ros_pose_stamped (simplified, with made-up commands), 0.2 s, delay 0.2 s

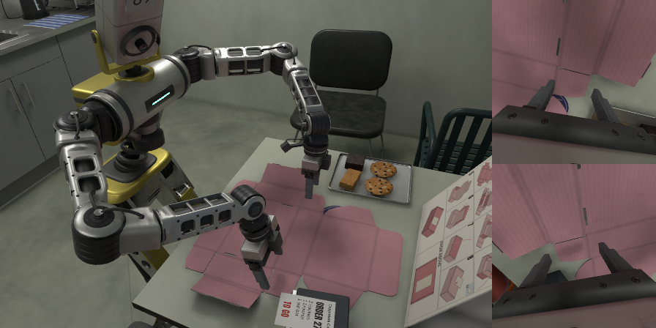R 489 -160 800, 20 10 -97, -8 99 8, 90. L 482 162 799, 1 -10 -100, -7 99 -10, 70. Base. Camera 737 -702 1521, -39 72 -58, 89 45 -6
right_pose: {position: {x: 0.4886, y: -0.1600, z: 0.7998}, orientation: {x: -0.038, y: 0.993, z: 0.044, w: 0.103}}
right_gripper: {position: 0.0903}
left_pose: {position: {x: 0.4823, y: 0.1619, z: 0.7986}, orientation: {x: -0.035, y: 0.998, z: -0.050, w: 0.002}}
left_gripper: {position: 0.0696}
base: {forward: 0.0000, left: 0.0000, turn_left: 0.000}

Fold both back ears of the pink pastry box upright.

right_pose: {position: {x: 0.4940, y: -0.1605, z: 0.7758}, orientation: {x: -0.037, y: 0.993, z: 0.044, w: 0.104}}
left_pose: {position: {x: 0.4843, y: 0.1613, z: 0.7748}, orientation: {x: -0.036, y: 0.998, z: -0.050, w: 0.003}}
base: {forward: -0.0001, left: 0.0000, turn_left: 0.000}
